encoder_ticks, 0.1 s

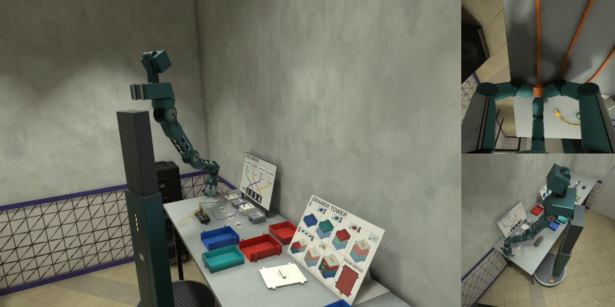R joints -14 25 43 35 -53 132, 460 164 2, -27 5 -96, -64 -76 14, 15, tips 0 -18 136, 15 9 136, -11 6 134. Torso joints 821. Base. Camera -850 -1581 825, 65 73 -23, 74 -67 -6
1887,2336,2542,2446,1447,3552,15,0,-18,136,15,9,136,-11,6,134,821,0,0,2048

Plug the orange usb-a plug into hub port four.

1888,2320,2596,2432,1416,3578,0,0,-14,134,10,6,133,-9,5,133,821,0,0,2048
